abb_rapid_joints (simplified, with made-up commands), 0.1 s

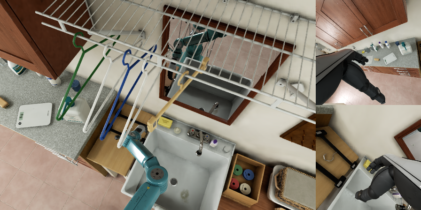R joints 55 56 -77 76 35 -65 79, 502 -489 1004, -10 -7 -99, 70 -71 -2, 69, tips 15 5 124, 21 88 125, 4 89 125. L joints 162 19 -101 38 110 -115 20, 352 241 1743, 0 0 -100, -100 0 0, 96, tips 15 12 123, 21 -106 124, 4 -106 125. Torso joints 514. Camera 63 -412 2272, 43 -17 -89, -34 -94 2
T_ROB_R: MoveAbsJ [55.3,55.8,-76.5,75.7,35.1,-65.0,79.4], v10, fine, tool0;
T_ROB_R: g_MoveTo 69.0;
T_ROB_R: Set_thumb [15.1,4.6,124.4];
T_ROB_R: Set_index [20.8,88.5,125.3];
T_ROB_R: Set_middle [3.7,88.7,125.2];
T_ROB_L: MoveAbsJ [161.8,19.4,-100.9,37.7,109.6,-115.2,19.8], v10, fine, tool0;
T_ROB_L: g_MoveTo 96.0;
T_ROB_L: Set_thumb [15.1,11.9,123.1];
T_ROB_L: Set_index [21.2,-105.6,124.3];
T_ROB_L: Set_middle [4.1,-106.2,125.3];
Set_torso [513.7];

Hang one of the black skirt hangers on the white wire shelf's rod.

T_ROB_R: MoveAbsJ [54.5,48.1,-79.5,62.5,33.0,-57.5,78.8], v600, fine, tool0;
T_ROB_R: Set_thumb [15.2,4.4,124.4];
T_ROB_R: Set_index [20.8,89.2,125.3];
T_ROB_R: Set_middle [3.7,88.8,125.2];
T_ROB_L: MoveAbsJ [161.8,19.5,-100.8,37.9,109.6,-115.2,19.9], v10, fine, tool0;
